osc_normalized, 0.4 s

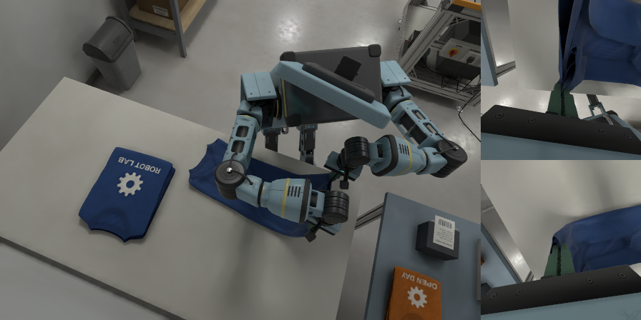R 524 -130 202, 5 -6 -100, -59 -80 2, 3. L 355 -4 204, -1 0 -100, -60 -80 1, 4. Base. Camera 679 -436 1159, -41 10 -91, 15 99 4

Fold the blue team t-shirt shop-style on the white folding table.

[-0.023, -0.028, 0.026, 0.003, -0.003, -0.006, 1.00, -0.022, -0.029, 0.026, 0.000, 0.000, 0.000, 1.00, 0.000, 0.000, 0.000]
